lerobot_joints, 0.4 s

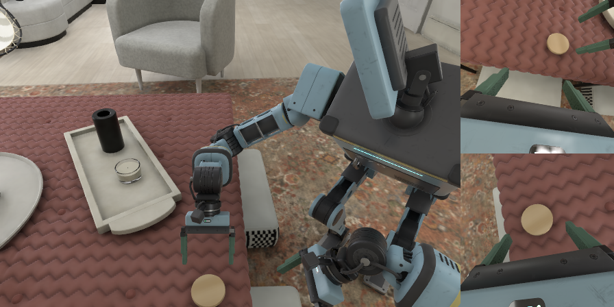R joints 81 47 -30 109 61 -75 -4, 648 -251 77, 44 38 -81, 65 -76 1, 110. L joints 122 24 -81 109 53 -64 37, 616 -36 123, 43 -48 -76, -76 -66 -1, 110. Torso joints 25. Camera 954 91 781, -60 -52 -61, -65 76 0
{"right_j1.pos": 81.2, "right_j2.pos": 47.0, "right_j3.pos": -29.7, "right_j4.pos": 109.4, "right_j5.pos": 61.4, "right_j6.pos": -75.2, "right_j7.pos": -3.9, "right_grip.pos": 100, "left_j1.pos": 121.5, "left_j2.pos": 24.5, "left_j3.pos": -80.7, "left_j4.pos": 108.9, "left_j5.pos": 53.2, "left_j6.pos": -64.1, "left_j7.pos": 37.3, "left_grip.pos": 100, "t1.pos": 25.4}

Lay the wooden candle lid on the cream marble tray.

{"right_j1.pos": 81.9, "right_j2.pos": 45.6, "right_j3.pos": -30.7, "right_j4.pos": 108.6, "right_j5.pos": 60.6, "right_j6.pos": -75.4, "right_j7.pos": -4.1, "right_grip.pos": 100, "left_j1.pos": 121.5, "left_j2.pos": 24.5, "left_j3.pos": -80.7, "left_j4.pos": 108.9, "left_j5.pos": 53.2, "left_j6.pos": -64.0, "left_j7.pos": 37.2, "left_grip.pos": 100, "t1.pos": 25.4}
